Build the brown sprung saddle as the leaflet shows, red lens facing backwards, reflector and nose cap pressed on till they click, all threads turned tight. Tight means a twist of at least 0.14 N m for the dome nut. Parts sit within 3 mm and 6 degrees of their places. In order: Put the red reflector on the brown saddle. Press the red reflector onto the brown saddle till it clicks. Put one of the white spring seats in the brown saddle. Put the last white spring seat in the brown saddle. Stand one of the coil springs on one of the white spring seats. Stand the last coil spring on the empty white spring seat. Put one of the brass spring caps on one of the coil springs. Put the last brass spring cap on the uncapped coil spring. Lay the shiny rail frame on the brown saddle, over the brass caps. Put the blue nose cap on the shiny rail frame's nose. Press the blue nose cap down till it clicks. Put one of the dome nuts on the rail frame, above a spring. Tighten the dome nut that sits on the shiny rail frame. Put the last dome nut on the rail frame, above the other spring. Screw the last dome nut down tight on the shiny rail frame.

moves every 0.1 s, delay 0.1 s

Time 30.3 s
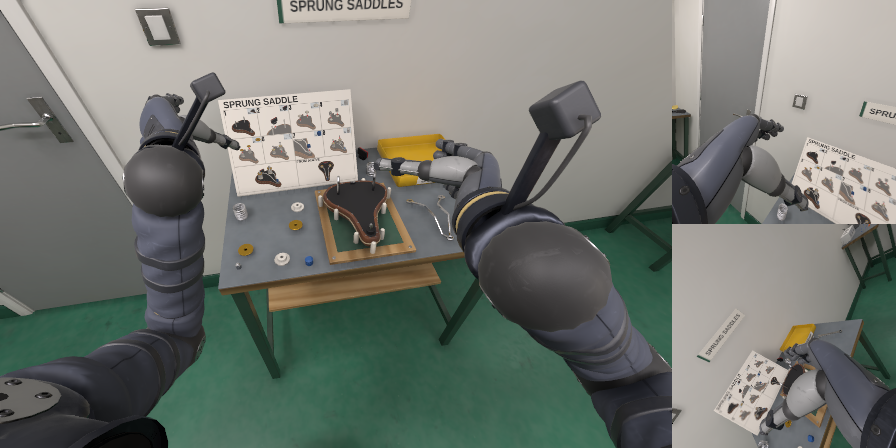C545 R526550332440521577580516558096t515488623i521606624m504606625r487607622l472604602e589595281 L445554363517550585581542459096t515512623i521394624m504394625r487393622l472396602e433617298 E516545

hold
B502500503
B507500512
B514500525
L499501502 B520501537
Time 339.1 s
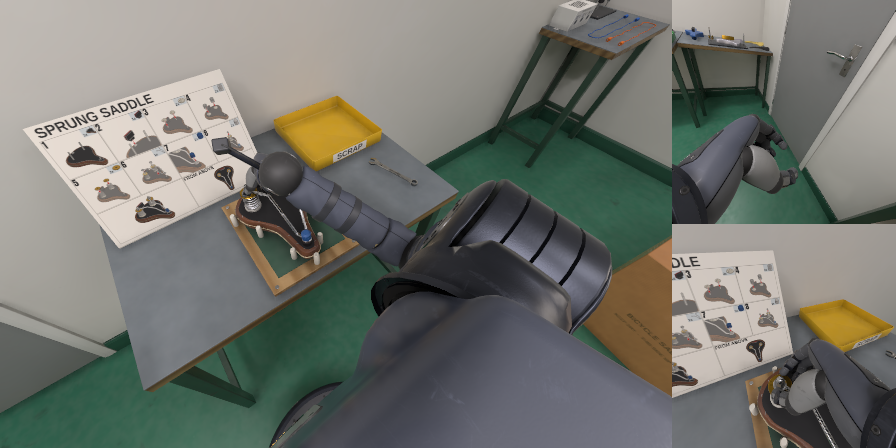C554 R448621368443582505509500600008t515530624i516564625m506543574r490540566l479539560e541620319 L358620251468567567590500543019t515477625i515430625m507456574r490459566l479461560e411602152 E450553

Rt500504500i500496500
Rt500504500i500496500
Rt500504500i500496500
Rt500501500i500499500
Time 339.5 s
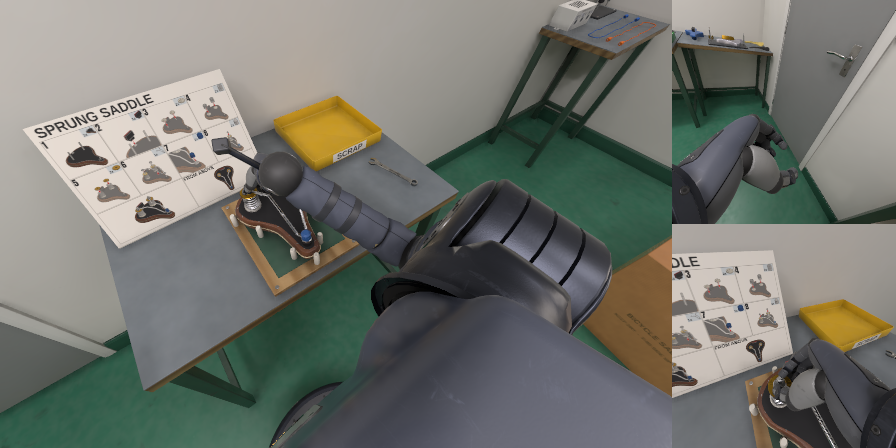C554 R448621368443582505509500600002t515535625i515560626m506543574r490540566l479539560e541620319 L358620251468567567590500543019t515477625i515430625m507456574r490459566l479461560e411602152 E450553

Rt502516494i503483494m500500499r500500499l500500499
Rt504534483i507466482m500500497r500500497l501500497
Rt507546470i511455468
R500500499500503500500m500500497r500500497
R500500499500509500500i511455467m500500497r500500497l501500497
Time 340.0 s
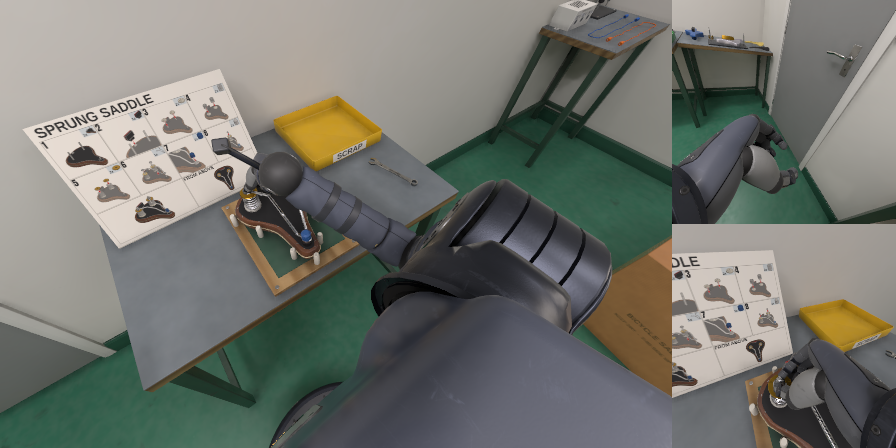C553 R448621368443582506510500599000t515539623i516560625m506543571r490540563l479539557e541621319 L358620251468567567590500543019t515477625i515430625m507456574r490459566l479461560e411602152 E450553

R500500499500514501500m500500497r500500497
R500500500500516500500t508542473i511452467m500500497r500500497e482505493
R501500500500517500500i511452466m500500497r500500497l500500498
R501500500500517500500
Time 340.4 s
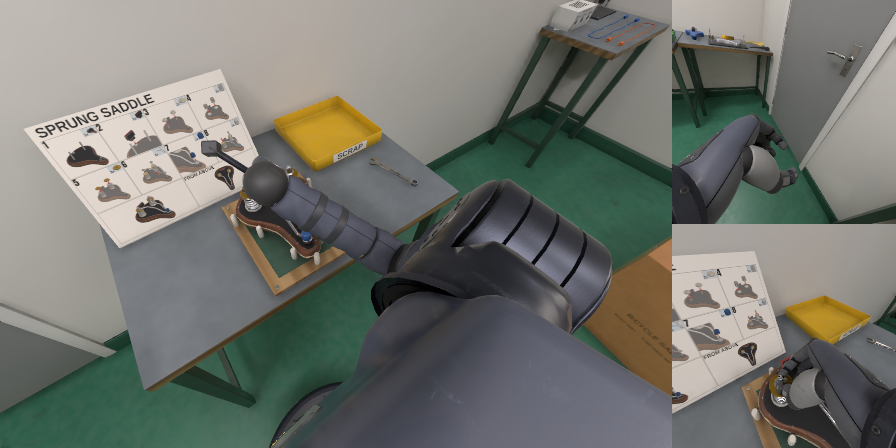C553 R447621368446582519532499595000t512541622i516561625m507543567r491540560l479539554e533623315 L358620252468567567590500543019t515477625i515430625m507456574r490459566l479461560e411602152 E450553

R501501500499517500500t511540474m500500497r500501498l500501498
R501501500499517500500
R501500500500513499500
R502500501500507499500m500501498r499501499l500501499
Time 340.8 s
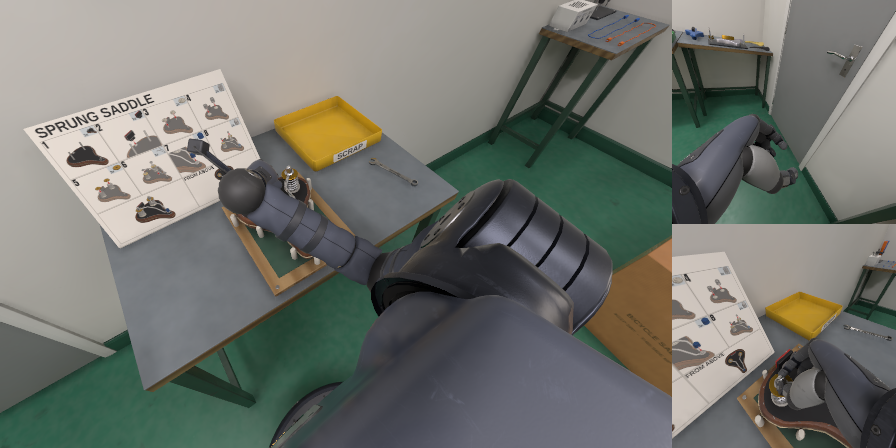C553 R447621368451582530552500585000t512541622i516561625m507543565r491540558l479540552e524624312 L358620252468567567590500543019t515477625i515430625m507456574r490459566l479461560e411602152 E450553

hold
hold
Rt512540474m500501499r500501499l500501499
hold
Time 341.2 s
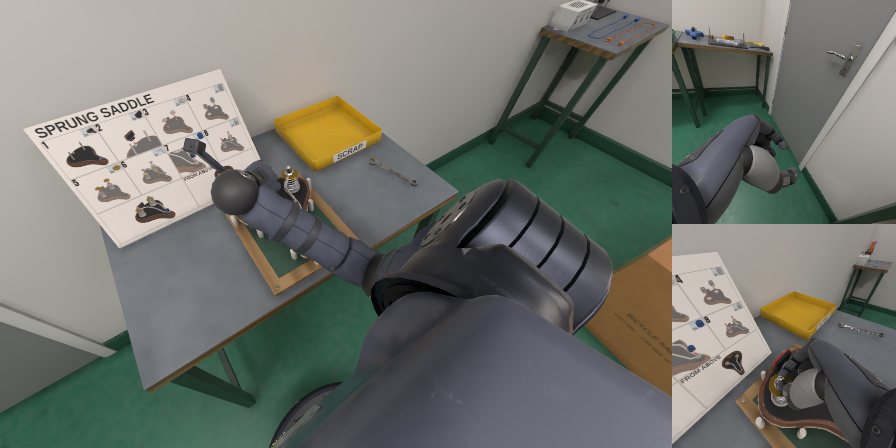C553 R447621368452582531554500584000t512541622i516561625m507545563r490541557l479541551e523624311 L358620252468567567590500543019t515477625i515430625m507456574r490459566l479461560e411602152 E450553

hold
R501500500500500500500r500502499
hold
hold
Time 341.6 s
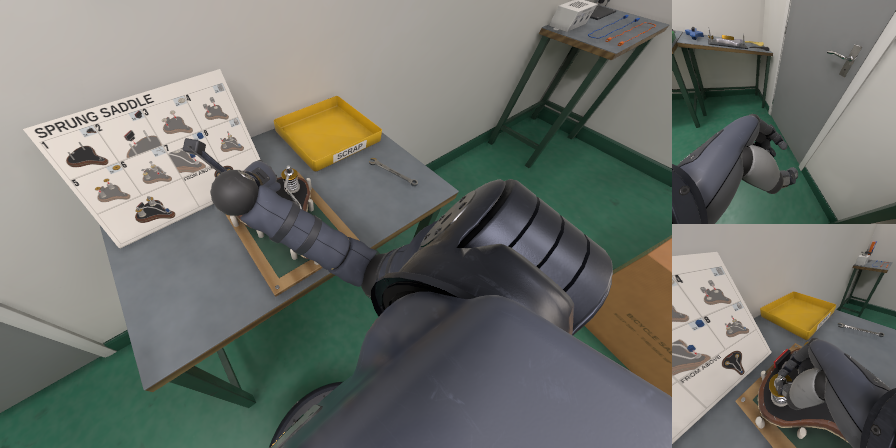C554 R447621367452582531554500584000t513541622i516561625m507545562r490543556l478542551e523624311 L358620251468567567590500543019t515477625i515430625m507456574r490459566l479461560e411602152 E450553

hold
R500500500
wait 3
Rt510532483i508461478
Rt503512496i502485495
Rt500499500i500501500
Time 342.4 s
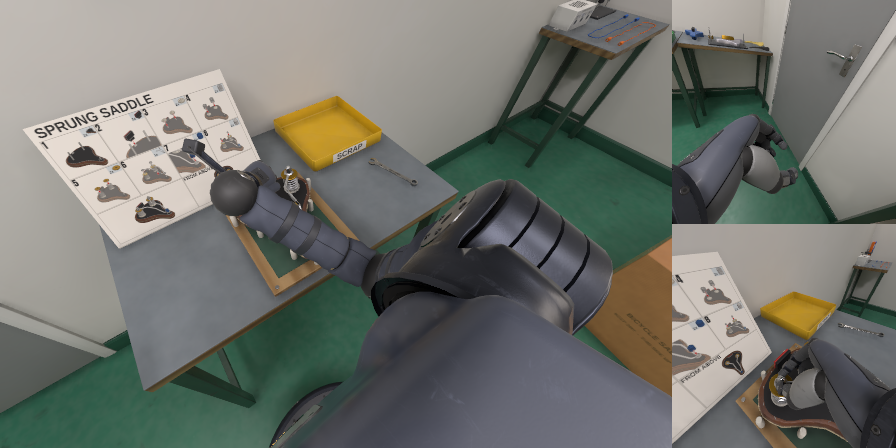C554 R447621367452582531554500584000t513540623i516561625m507545562r490543556l478542551e523624311 L358620251468567567590500543019t515477625i515430625m507456574r490459566l479461560e411602152 E450553

Rt500499499i500503500
Rt500498499i500504500
Rt500497500i500504500
Rt501491501i499504500m500499505r500498504l500498504
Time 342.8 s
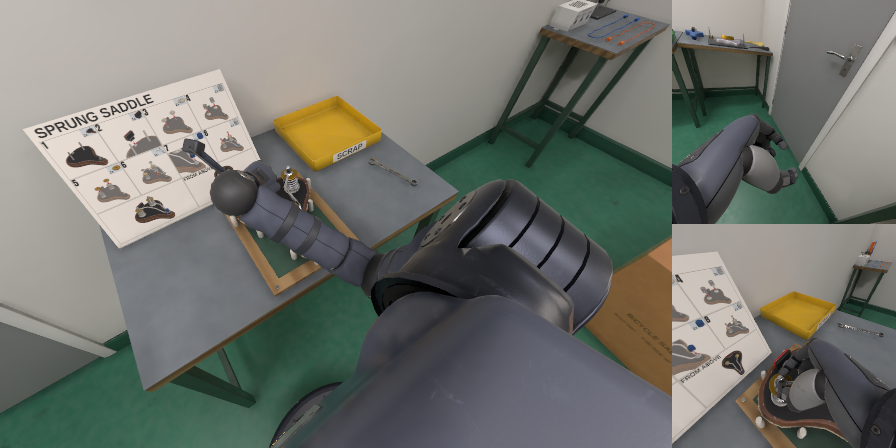C553 R447621367452582531554500584003t513537622i516565626m507545562r490543556l478542551e523624311 L358620251468567567590500543019t515477625i515430625m507456574r490459566l479461560e411602152 E450553

Rt502492502i499501500m500498507l500499503
Ri499498500m500499508r500498507l501498506
Rm500500506r500500504l500499503
Rm500500505r500500504l500500503
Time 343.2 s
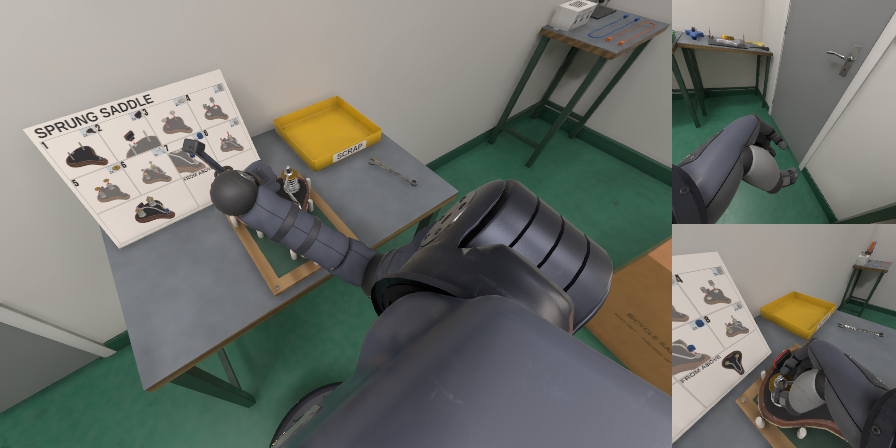C553 R447621367452582531554500584011t514529624i515566626m507544571r490541562l479540556e523624311 L358620251468567567590500543019t515477625i515430625m507456574r490459566l479461560e411602152 E450553

Rm500500502l500500502
Rm500500502r500500502
R501499500500499500500r500500502
R502499502500493500500t501499500l500500501
R503499503500486500500r500499501
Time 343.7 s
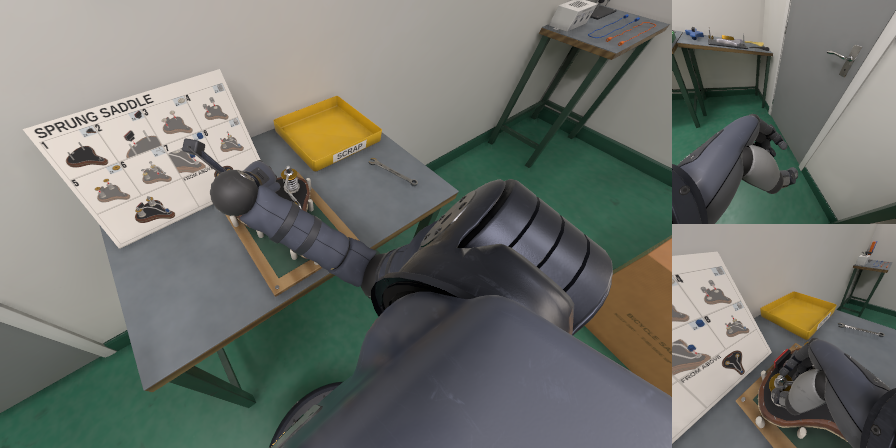C553 R447621367451582530552500585010t515529624i515565626m507543574r490541565l478540558e525624312 L358620251468567567590500543019t515477625i515430625m507456574r490459566l479461560e411602152 E450553

R503499503501484500500
R502500502501486500500l501500501
R501501500500491500500
hold
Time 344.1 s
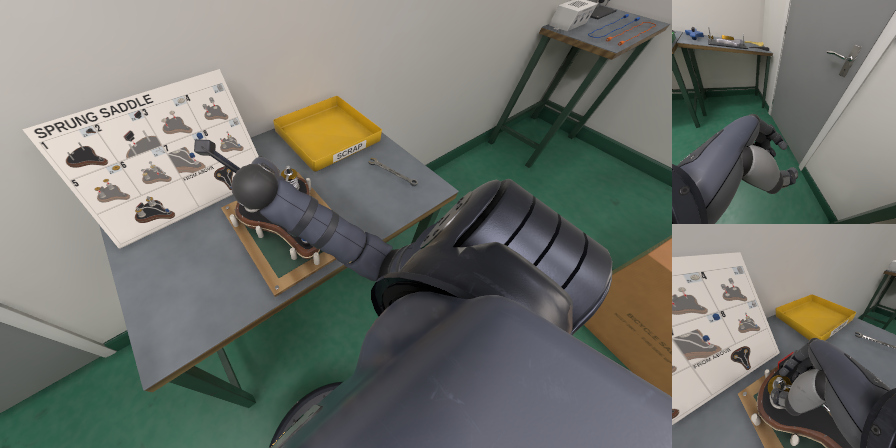C554 R448621368446582520533499594011t515528624i515565626m507543574r490540566l479540559e532624314 L358620251468567567590500543019t515477625i515430625m507456574r490459566l479461560e411602152 E450553

hold
hold
Rt500505500i501494500
hold
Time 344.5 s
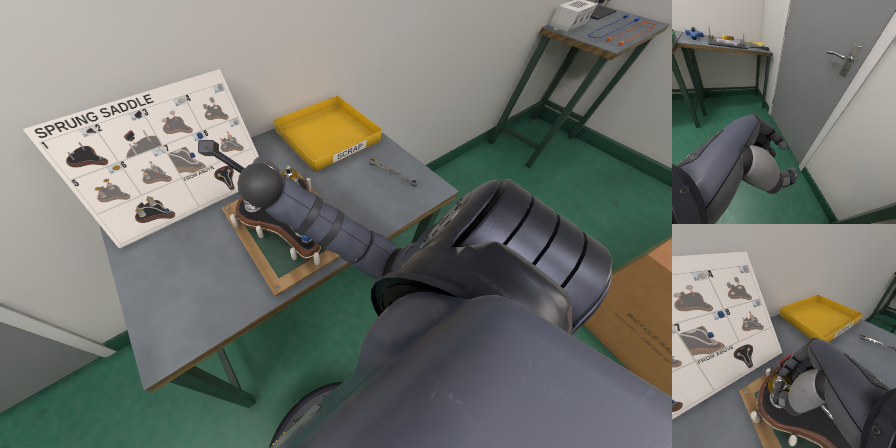C553 R448621368446582519532499595011t515528624i515565626m507543574r490540566l479540560e533624314 L358620251468567567590500543019t515477625i515430625m507456574r490459566l479461560e411602152 E450553

Ri501494500
Rt500504500i500498500
Rt500504500i500499499
Rt500504500
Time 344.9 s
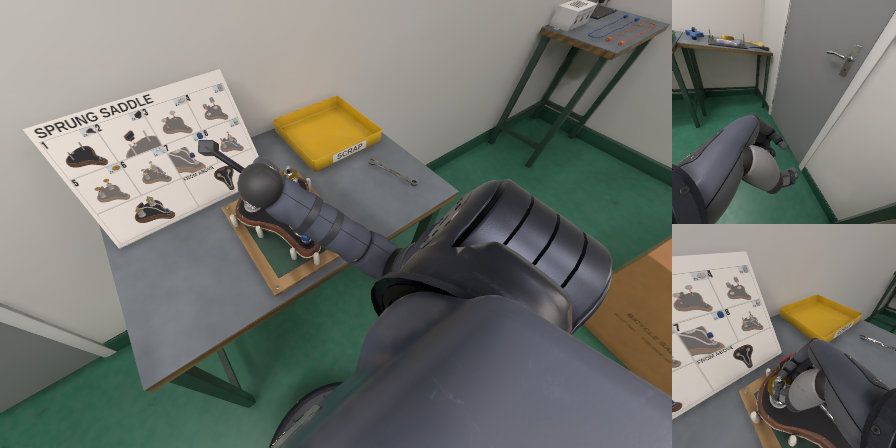C554 R448621368446582519532499595003t515534624i516560626m507544574r490540566l479540560e533624314 L358620251468567567590500543019t515477625i515430625m507456574r490459566l479461560e411602152 E450553

Rt500501500i500498500
Rt501517493i503479492m500500499r500500499l500500499
Rt504535482i507463480m500500497r500500497l500500497
Rt507545470i511454466
R500500500500504500500i511455468m500500497r500500497
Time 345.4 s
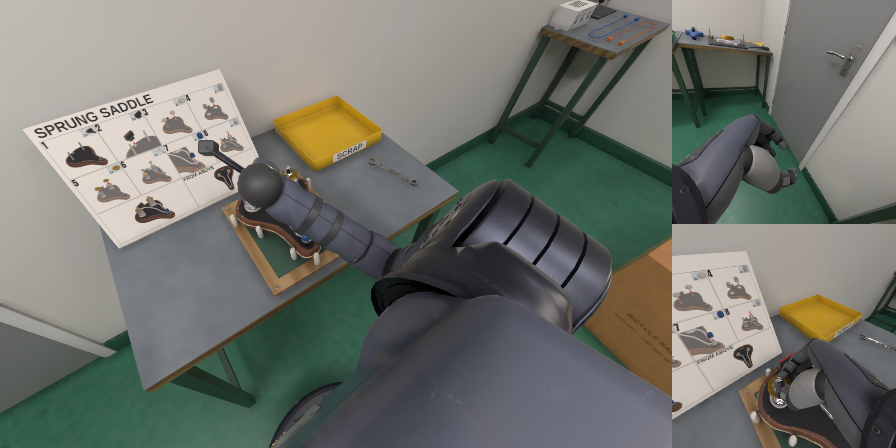C554 R448621368446582519532499595000t516537624i516558625m507544572r490540563l479540557e533624314 L358620251468567567590500543019t515477625i515430625m507456574r490459566l479461560e411602152 E450553

R499500499500510500500t507544471m500500497r500500497l501500498
R500500499500515500500t507543472i511454467m500500497l501501498e481502495
R500500500500517500500t507541473m500500497r500500497l501501498
R500500500500517500500i511452466m500500497r500500497l500500498
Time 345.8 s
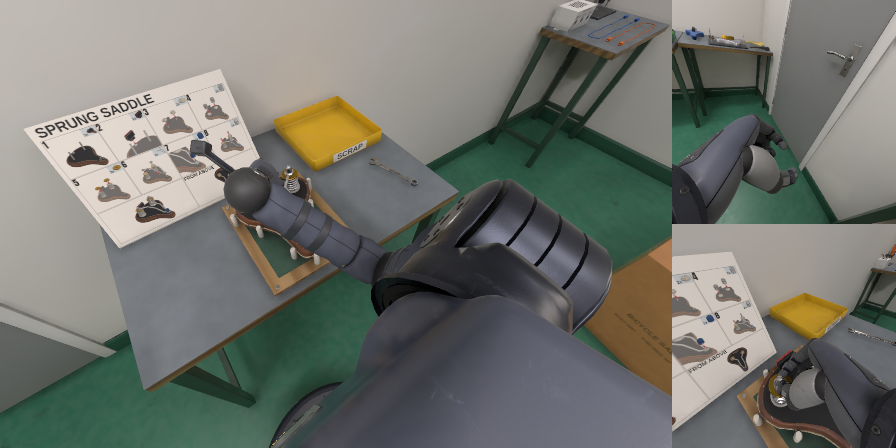C553 R448621368450582529549499587000t513540623i516560625m507544568r491540561l479540555e526624312 L358620252468567567590500543019t515477625i515430625m507456574r490459566l479461560e411602152 E450553

R500500500500517500500
R501500499500518500500t510540474m500500497r499501497l500500498
R501500499500518500500
R501500500500517500500t512539475m500500497l500501498
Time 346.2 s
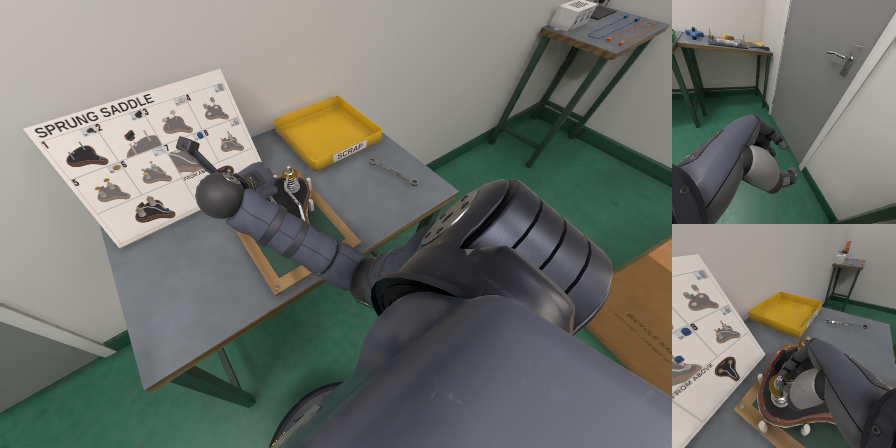C553 R447621367459582541570499572000t511541622i516560625m507544565r490541557l479540552e515624308 L358620251468567567590500543019t515477625i515430625m507456574r490459566l479461560e411602152 E450553

R501500500500517500500e479495498
R501500499500518500500
R501500499500518500500i511452466m500501499r500502499l500501499
R501500500500518500500e474495488
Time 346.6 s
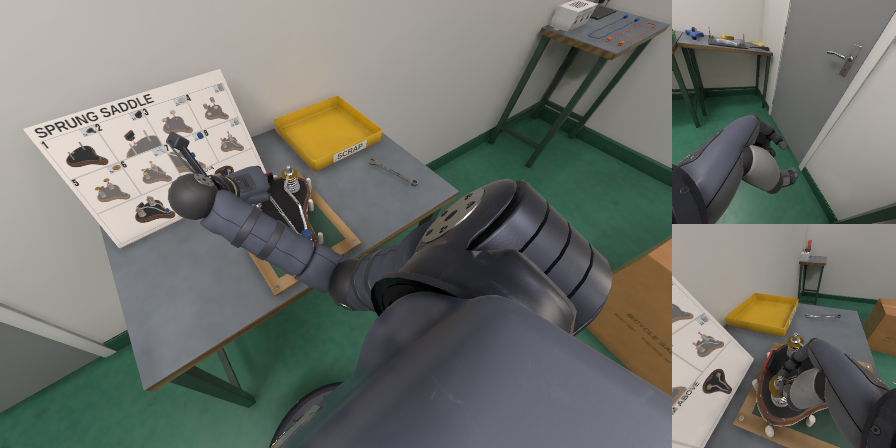C554 R447621367470581550585500552000t511541622i517560625m507544563r490541556l478541551e506622307 L358620251468567567590500543019t515477625i515430625m507456574r490459566l479461560e411602152 E450553

R501500500499518500500e470494480
R502500499499517500500t514539475e469493477
R502500499500517499500e470491479
R502501499500514499500e477491485
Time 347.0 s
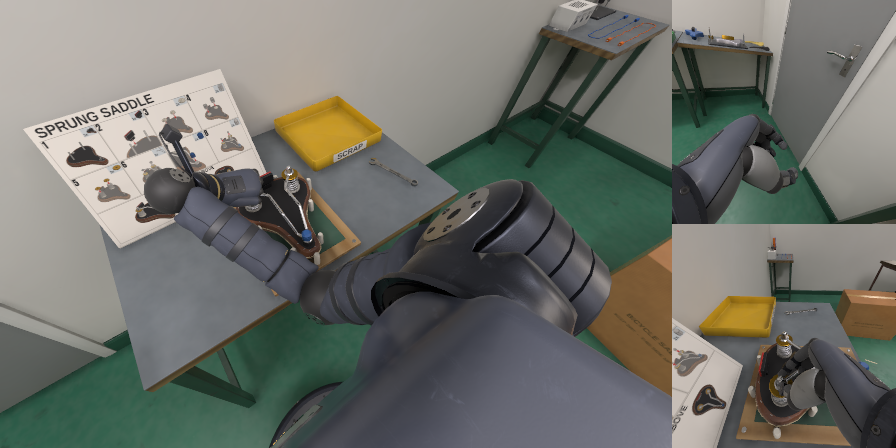C554 R447621367483582555595500530000t510541622i517560625m507545562r490543556l478542551e493619298 L358620251468567567590500543019t515477625i515430625m507456574r490459566l479461560e411602152 E450553

hold
hold
Rt515539475
hold
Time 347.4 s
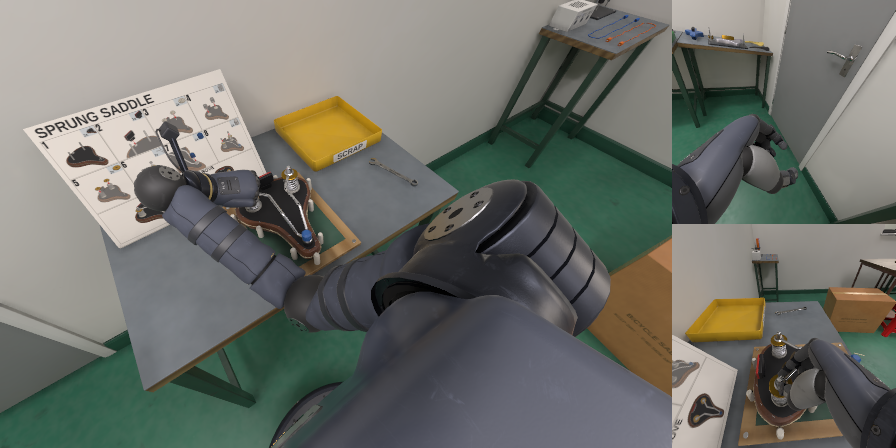C554 R447621367486582556597500524000t510541622i517560625m507545562r490543556l478542551e490618296 L358620251468567567590500543019t515477625i515430625m507456574r490459566l479461560e411602152 E450553

Rt516539474
hold
hold
R501499500500500500500
hold
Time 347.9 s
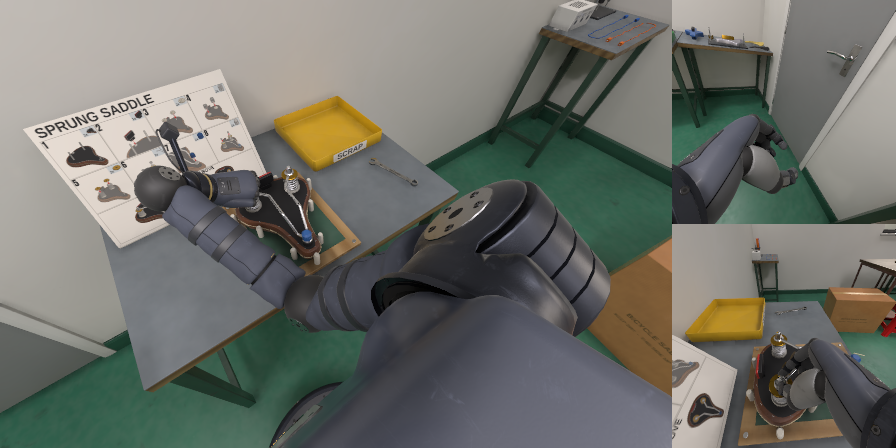C554 R447621367486582556597500524000t512540622i516560625m507545562r490543556l478542551e490618296 L358620251468567567590500543019t515477625i515430625m507456574r490459566l479461560e411602152 E450553

hold
hold
R501500500500500500500t516539474i512452466
hold
hold
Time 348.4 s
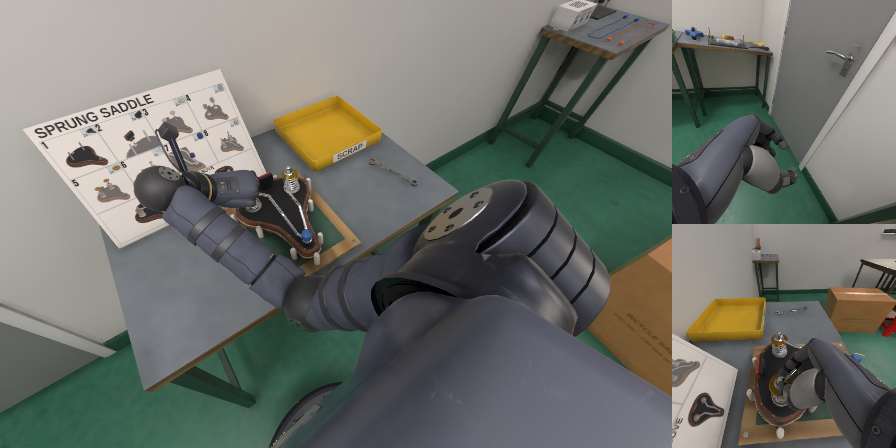C554 R446621367485582556597500525000t512541622i516561626m507545562r490543556l478542551e490618296 L358620251468567567590500543019t515477625i515430625m507456574r490459566l479461560e411602152 E450553

R501499500
Rt512529485i508463480
Rt504509497i502488496
Rt500499500i500501500
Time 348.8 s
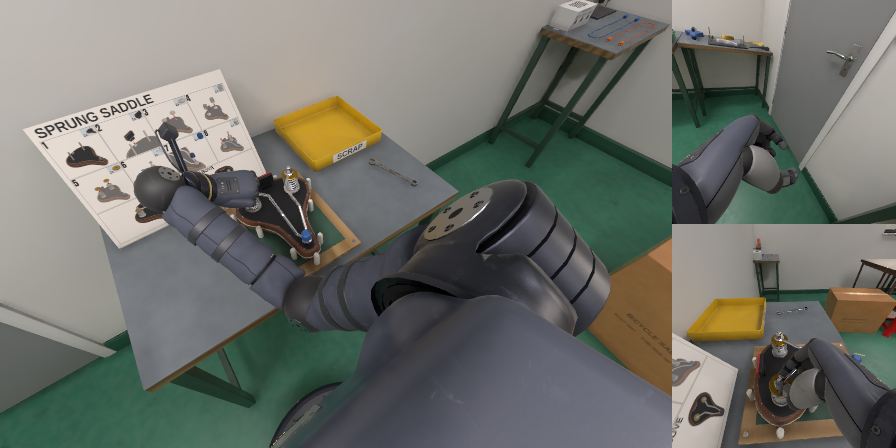C554 R446621367485582556597500525000t513540622i516561625m507545562r490543556l478542551e490618296 L358620251468567567590500543019t515477625i515430625m507456574r490459566l479461560e411602152 E450553

Rt500499499i500503500
Rt500498499i499504500
Rt501496500i500504500m500500501
Rt502492501i500504500m500499505r500497503l500499501
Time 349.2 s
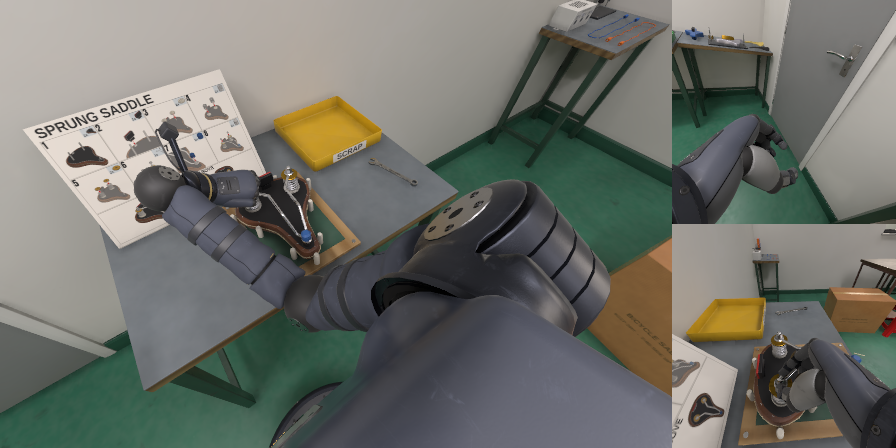C553 R446621367485582556597500525003t512537622i516565626m507545562r490543556l478542551e490618296 L358620251468567567590500543019t515477625i515430625m507456574r490459566l479461560e411602152 E450553

Rt502492502i500501500m500498507r500498506l501498505
Ri499499500m499498508r500499505l500498504
Rm499500506r500500503l501499506
Rm500500502r500500502
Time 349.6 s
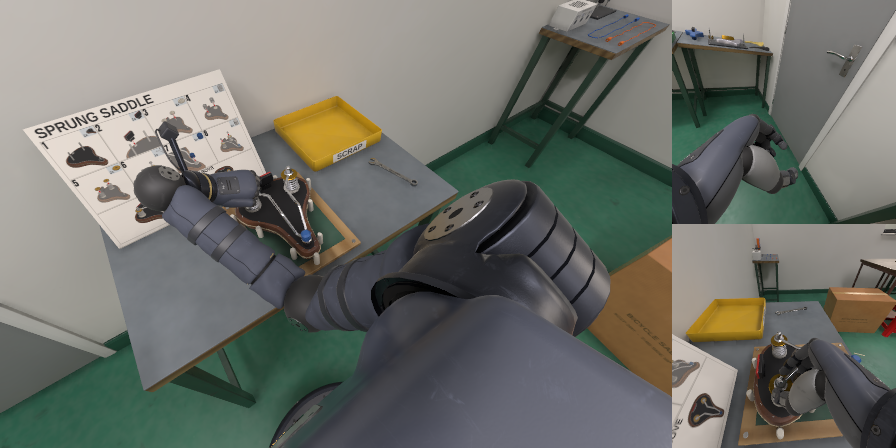C554 R446621367485582556597500525011t514529624i515566626m506543570r490541561l478540555e489618296 L358620251468567567590500543019t515477625i515430625m507456574r490459566l479461560e411602152 E450553

Rm500500502r500500502l501499504
Rt501500500m500500502r500500502l500500502
R501500500500499500500r500500502l500500501
R503500500500493499500r500500502e514506508
